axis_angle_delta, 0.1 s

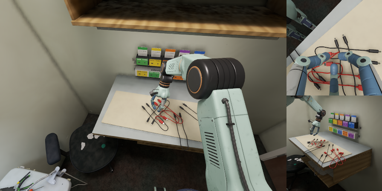R 470 188 937, -44 11 -89, 87 30 -39, 22, tips 0 -19 146, 16 9 146, -16 9 146. Base. Head 8 50. Camera 46 221 1554, 64 9 -77, 14 -99 0

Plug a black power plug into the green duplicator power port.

position: 0.2 1.0 -1.3; rotation: -0.28 0.43 -0.86 9.3; gripper: 2.2; thumb: 0.0 0.0 0.0; index: 0.0 0.0 0.0; middle: 0.0 0.0 0.0
base: 0.0 0.0 0.0
